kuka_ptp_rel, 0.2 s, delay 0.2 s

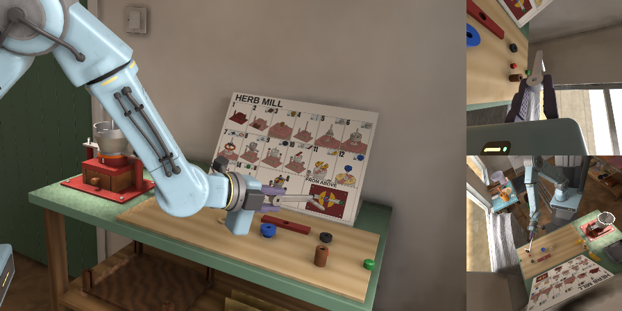R joints 21 35 18 116 -6 -56 107, 696 -19 149, 96 20 -18, 19 0 98, 23. Torso joints 361. Base. Camera 410 -625 429, 29 91 -30, 96 -28 7

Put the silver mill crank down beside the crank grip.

PTP_REL {A1 -0.34, A2 0.42, A3 -3.05, A4 1.01, A5 -3.83, A6 -4.77, A7 -8.00}
GRIP(0.0)
